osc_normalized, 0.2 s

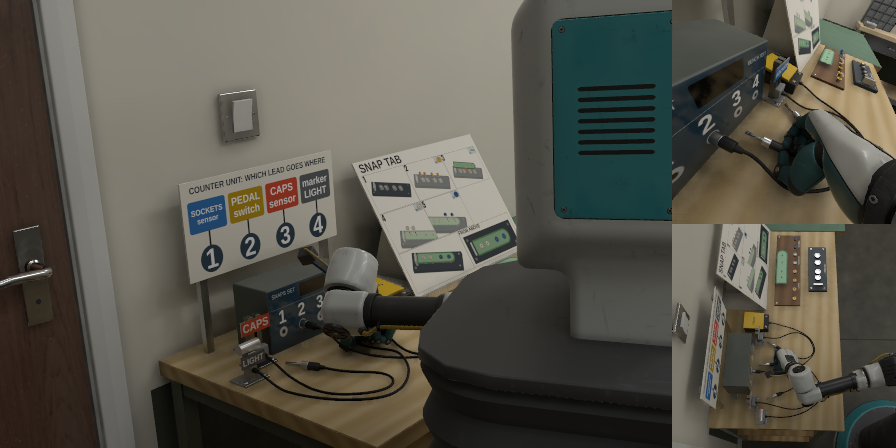R 456 -471 -6, 36 -10 -93, -27 -96 0, 0, tips 18 36 105, 20 54 106, 6 44 72, -10 40 64, -21 39 58. Base. Camera -61 731 540, 39 -89 -24, -92 -39 -7

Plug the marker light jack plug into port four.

[0.001, -0.001, 0.027, 0.000, 0.000, 0.000, 1.00, 0.000, 0.000, 0.000, 0.000, 0.000, 0.000, 0.000, 0.001, -0.015, 0.000, 0.000, -0.011, 0.006, 0.000, -0.009, 0.000, 0.000, 0.000]
